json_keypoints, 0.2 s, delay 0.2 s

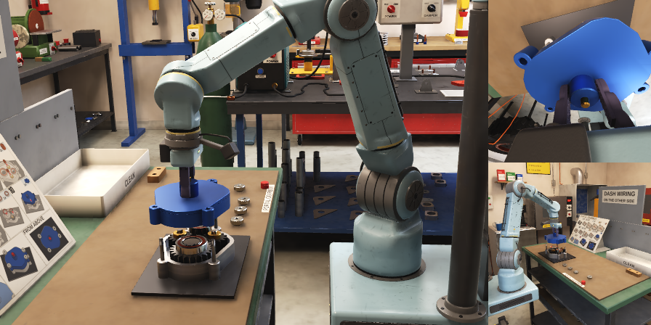R 457 184 181, 1 0 -100, 2 -100 0, 36. Base. Camera 203 1221 563, 13 -95 -30, -99 -13 -3
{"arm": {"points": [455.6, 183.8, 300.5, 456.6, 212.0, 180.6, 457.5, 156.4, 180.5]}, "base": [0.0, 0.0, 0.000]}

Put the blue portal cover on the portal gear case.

{"arm": {"points": [451.8, 176.8, 277.0, 452.7, 186.2, 156.9, 453.4, 166.2, 157.0]}, "base": [0.0, -0.2, 0.000]}
